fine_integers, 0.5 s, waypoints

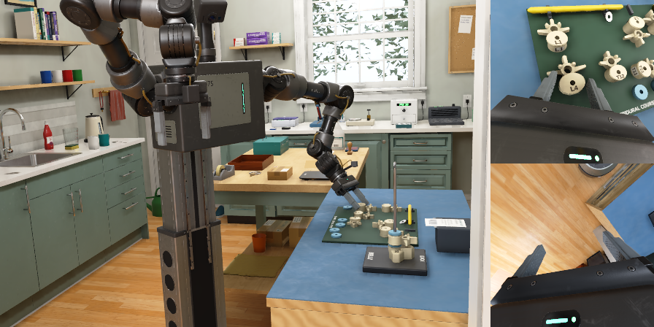R 480 -412 430, 0 0 -100, 0 100 0, 110. L 263 538 34, 70 8 -71, 11 -99 0, 57. Base. Camera 1450 -1097 577, -74 65 -18, 67 74 -5
48027,-41231,43034,7,31412,1,11000,26304,53844,3428,-28586,-1513,-11862,5667,0,0,0

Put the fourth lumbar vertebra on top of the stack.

48046,-41232,43022,8,31410,-3,11000,26307,53735,3419,-28590,-1507,-11846,478,-2,2,4
